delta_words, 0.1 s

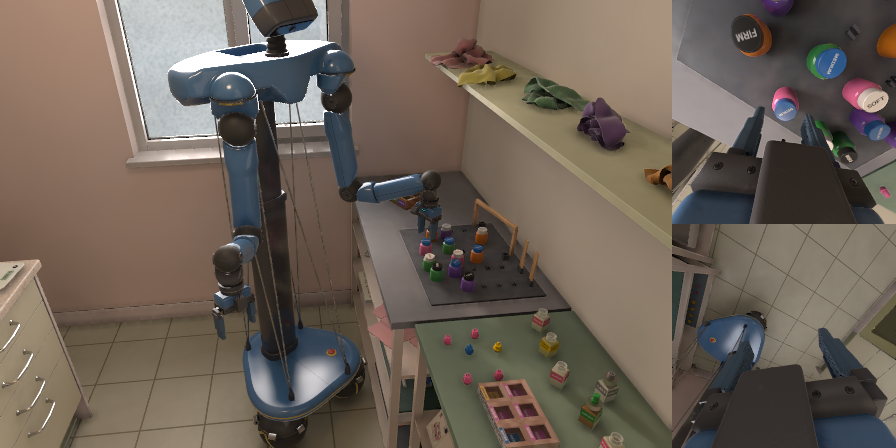R -306 955 1078, 0 100 -7, -70 -5 -71, 94. L 334 986 1629, 0 100 0, 55 0 -84, 54. Base. Camera 1947, -1 50 87, 100 2 0

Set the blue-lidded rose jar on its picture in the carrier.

R right 0 L down 2 near 2 tipaway 0 B500500500
